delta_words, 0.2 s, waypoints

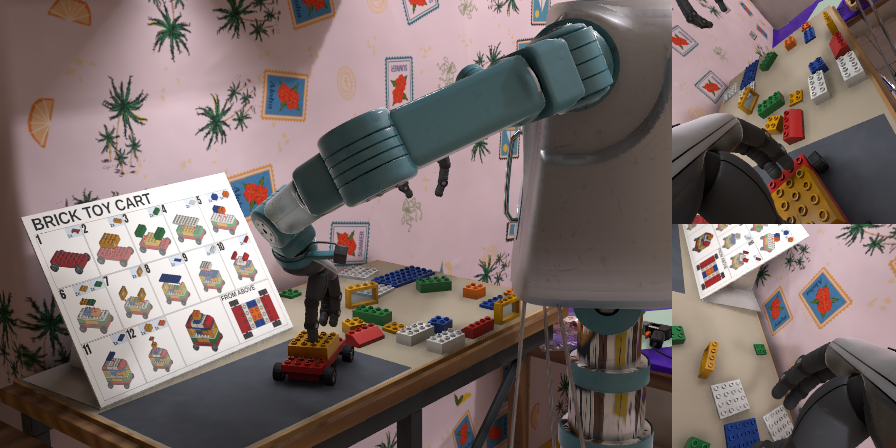R 160 378 1850, 0 100 0, -100 0 2, 42, tips 15 18 124, 24 75 125, 6 75 125. L -35 499 1426, 0 100 0, -30 0 -95, 57, tips 16 -11 124, 24 -82 125, 6 -83 125. Base. Camera 585, -1 23 97, 100 2 0

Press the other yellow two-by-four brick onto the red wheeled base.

R right 0t500499500i500500500m500500500 L right 1 away 1 close 8t500495500i500505500m500505500 B500500500
